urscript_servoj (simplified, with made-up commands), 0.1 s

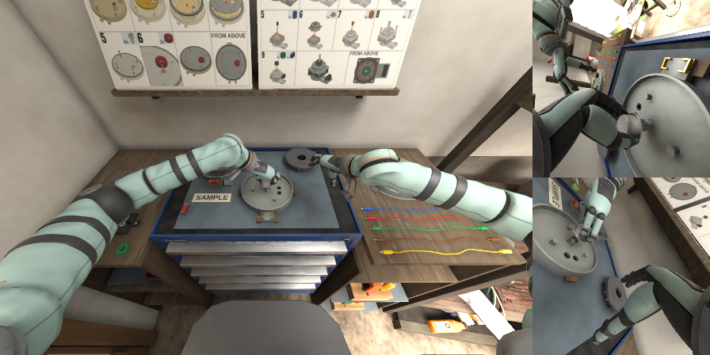R joints 48 67 -51 120 56 -57 45, 499 -185 127, 35 -2 -94, 74 62 26, 81, tips 13 -10 103, 18 89 104, 3 90 105. L joints 61 34 -56 90 95 -64 -32, 504 -5 86, 39 -7 -92, 17 99 -1, 30, tips 13 -14 105, 18 -56 106, 4 -58 106. Torso joints 371. Base. Head 0 45. Camera 87 -2 543, 69 0 -73, 0 -100 0
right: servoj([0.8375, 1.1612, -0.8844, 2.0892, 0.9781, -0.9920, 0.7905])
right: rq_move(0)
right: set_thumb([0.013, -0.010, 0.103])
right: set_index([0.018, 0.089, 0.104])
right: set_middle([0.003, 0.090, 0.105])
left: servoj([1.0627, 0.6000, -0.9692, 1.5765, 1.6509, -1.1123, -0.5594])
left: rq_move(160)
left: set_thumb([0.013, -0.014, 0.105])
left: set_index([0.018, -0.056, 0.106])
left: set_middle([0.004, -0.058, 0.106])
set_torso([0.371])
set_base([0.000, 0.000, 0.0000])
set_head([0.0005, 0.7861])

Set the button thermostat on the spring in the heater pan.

right: servoj([0.8371, 1.1615, -0.8843, 2.0890, 0.9782, -0.9909, 0.7898])
left: servoj([1.0596, 0.5910, -0.9729, 1.5703, 1.6384, -1.1070, -0.5659])
left: rq_move(206)
left: set_thumb([0.013, -0.029, 0.102])
left: set_index([0.017, -0.046, 0.103])
left: set_middle([0.004, -0.053, 0.104])
